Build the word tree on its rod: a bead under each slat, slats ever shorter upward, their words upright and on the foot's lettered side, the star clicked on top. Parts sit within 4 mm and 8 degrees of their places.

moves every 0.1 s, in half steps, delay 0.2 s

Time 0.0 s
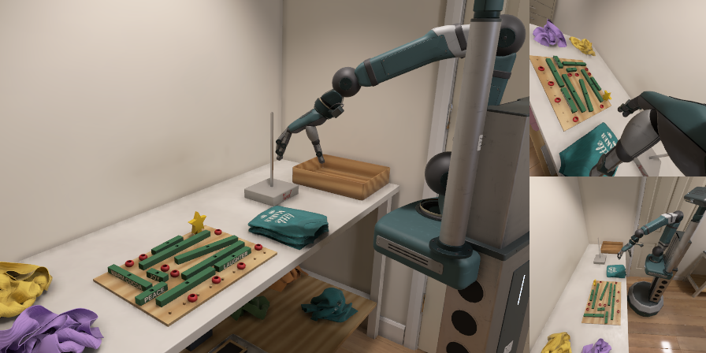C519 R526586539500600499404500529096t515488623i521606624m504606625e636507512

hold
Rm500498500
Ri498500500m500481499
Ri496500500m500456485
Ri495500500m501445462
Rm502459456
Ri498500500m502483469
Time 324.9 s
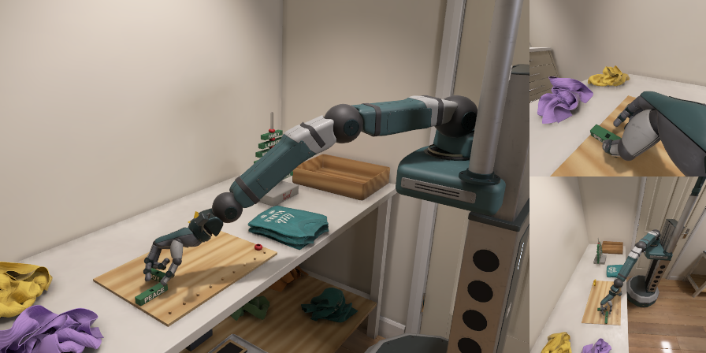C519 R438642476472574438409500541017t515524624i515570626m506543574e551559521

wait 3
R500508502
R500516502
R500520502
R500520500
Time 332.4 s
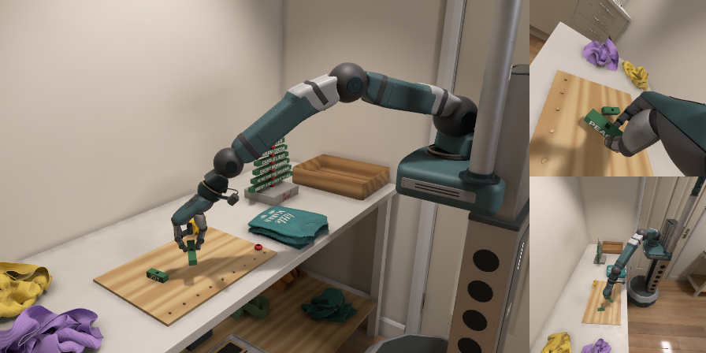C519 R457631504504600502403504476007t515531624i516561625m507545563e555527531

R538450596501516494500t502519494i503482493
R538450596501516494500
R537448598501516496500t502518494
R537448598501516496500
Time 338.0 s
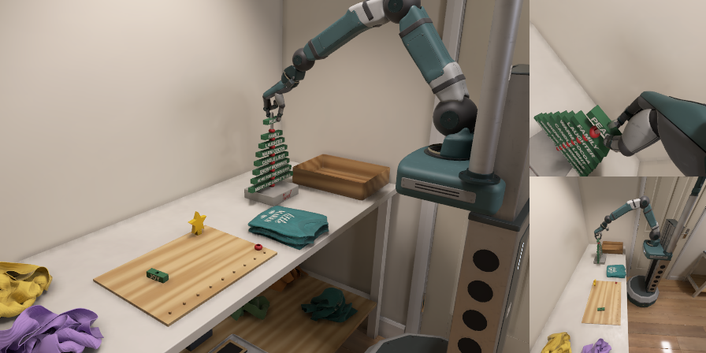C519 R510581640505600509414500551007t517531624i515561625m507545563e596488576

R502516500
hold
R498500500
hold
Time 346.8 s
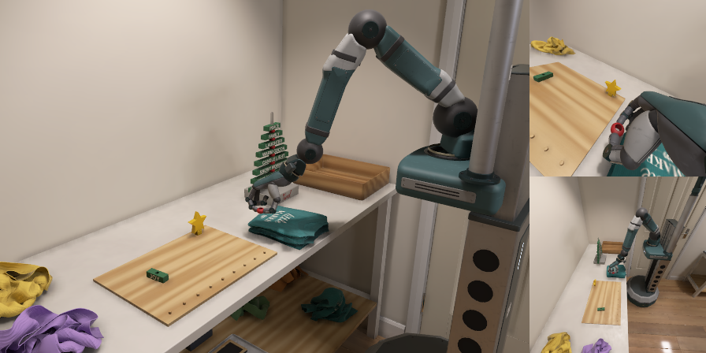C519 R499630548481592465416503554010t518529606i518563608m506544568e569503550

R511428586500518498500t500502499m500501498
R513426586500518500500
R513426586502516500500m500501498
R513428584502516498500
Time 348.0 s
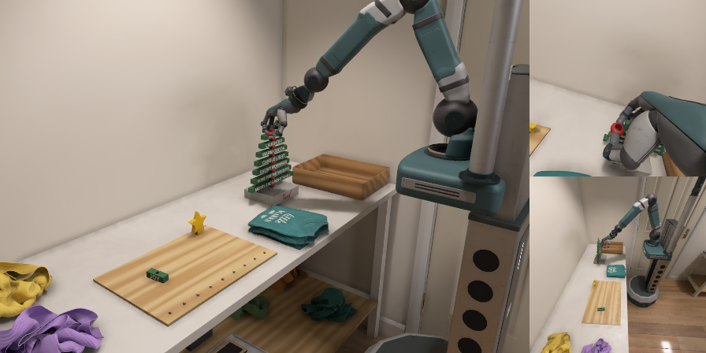C519 R507583602470593477441501581010t518529606i518563608m506545565e604481562

R517454601504516501500
R514464605502518500500
R511476600500518502500m500500499
R508486590500518502500
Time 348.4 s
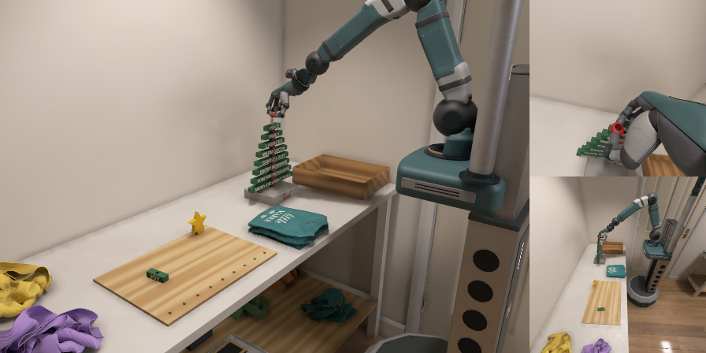C519 R510573623468593482451499587010t518529606i518563608m506545565e606481566

R507494568500514502500
R504500545498510502500
R503502523t499500500i500497499m500499501
Rm500499502
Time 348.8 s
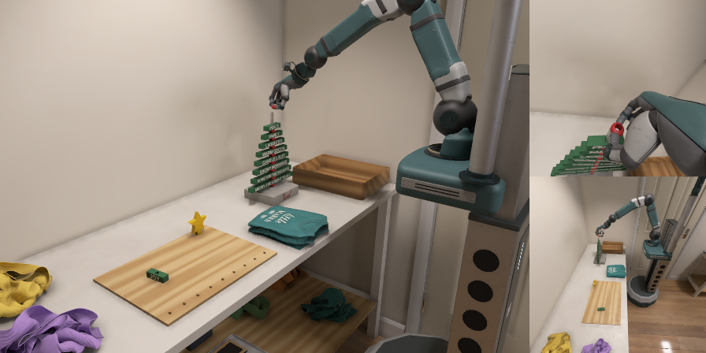C519 R510572637465592484460500592010t518529606i518563608m506545565e604483571

R504500503502500500500m500499503
Rt500501499
hold
hold
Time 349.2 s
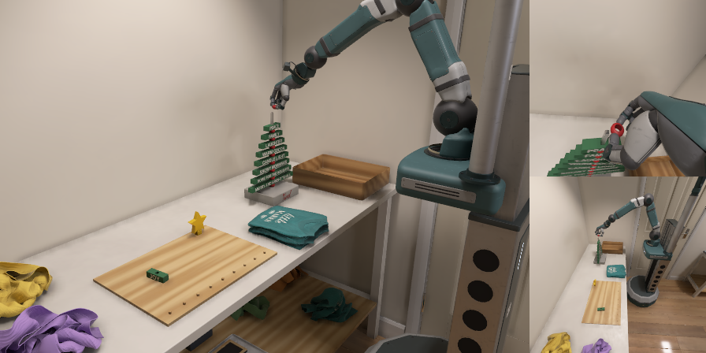C519 R511572638465592485460500592010t518529606i518563608m506544567e604483571

R500498500
hold
hold
hold
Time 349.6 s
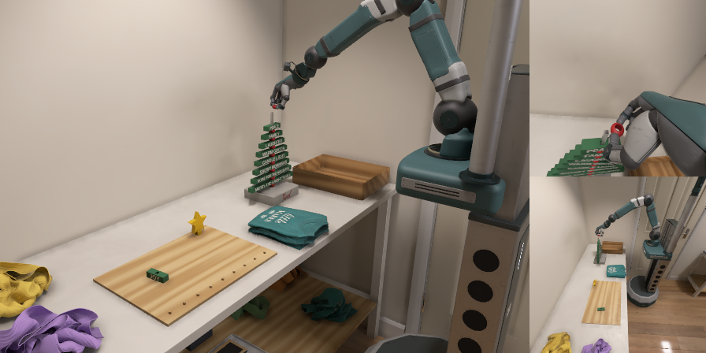C519 R511572638465592485460500592010t518529606i518563608m506544568e604483571

R490502497500498500500
R483504494
R483506494500498500500
R487506494500498500500
R493506495
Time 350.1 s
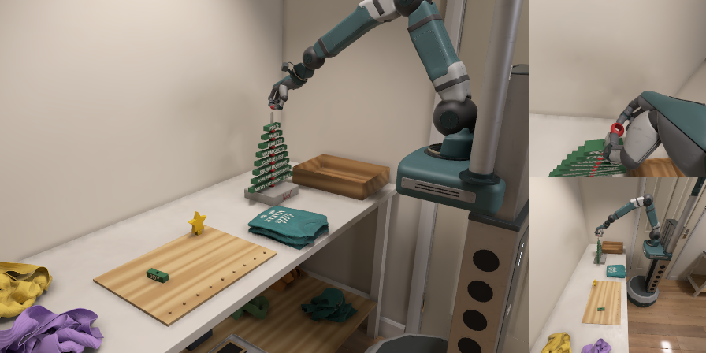C519 R508572637465592484459500591010t518529606i518563608m506544568e602484572

R498508498
R500512500
R500514500
R500516500
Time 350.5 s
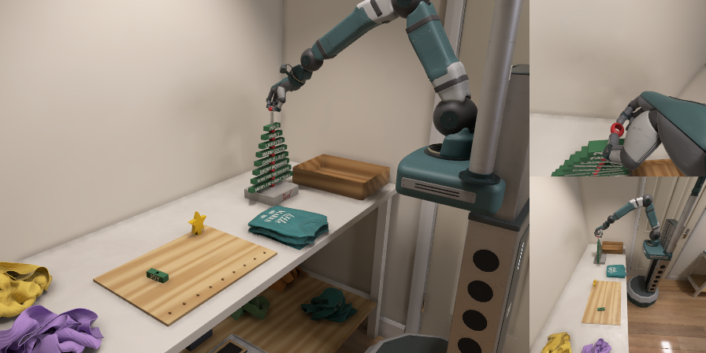C519 R507574637465592484458500591010t518529606i518563608m506544568e601484572

R500516500
R500520500
R500522500
R500528500497504504500
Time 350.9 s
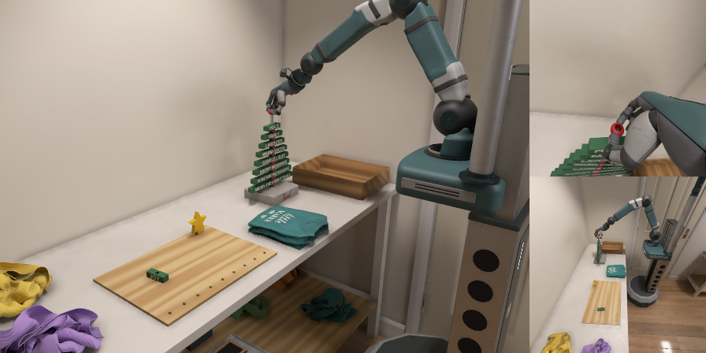C519 R507578637465592484458500591010t518529606i518563608m506544568e600485573

R502530500497510510500
R502524500496512512500
R502516500494512511500
R500510500497508508500
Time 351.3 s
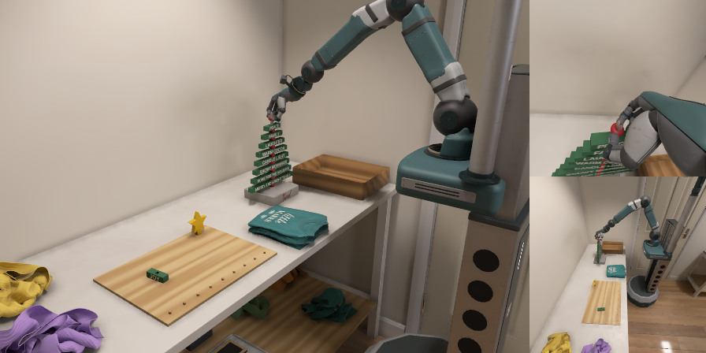C519 R507583637460590484462500593010t518529606i518563608m506544568e599486574

R500508500
R500508500
R500508500
hold
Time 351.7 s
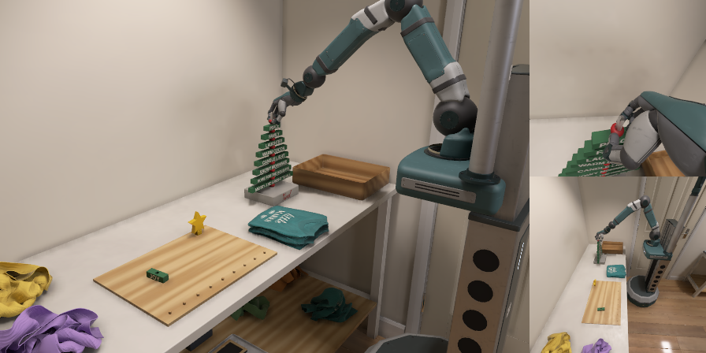C519 R507585637456588484467500594010t518529606i518563608m506544568e598487575

hold
hold
Rt500500501i500498501
Rt501497507i498507510m500500501
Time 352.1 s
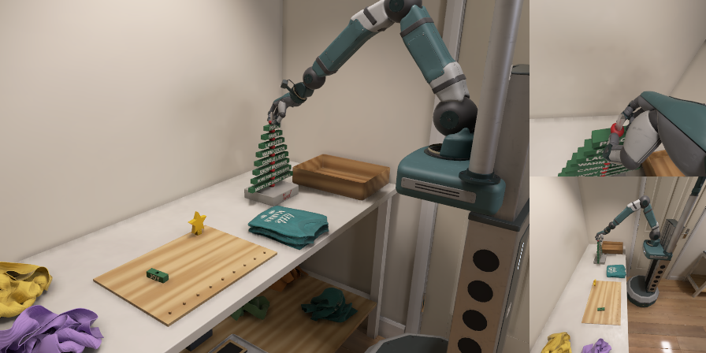C519 R507586637456588484467500594010t518529606i518563608m506544568e598487575

Rt499481516i496524517m500500503
R500504500t494468516i496536515m500500505
Rt492463511i500530505m500500505
Rt499477502m500500504
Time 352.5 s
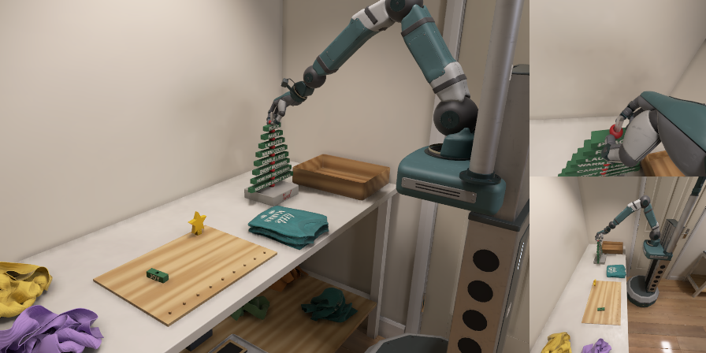C519 R507585637456588484467500594036t518514622i514587625m506543571e598487575

R500498500t502490498i502508498
R502498500t502495499
Ri500503499
hold
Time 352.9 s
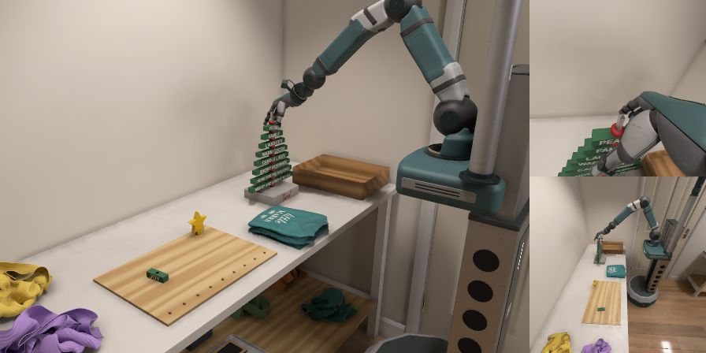C519 R507586637456588484466500594069t516490623i515604624m506543574e598487575

hold
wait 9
R508484501t500512502i500488502
R516468500502500498500t500517502i500483502
R510448489507490495500i500485501
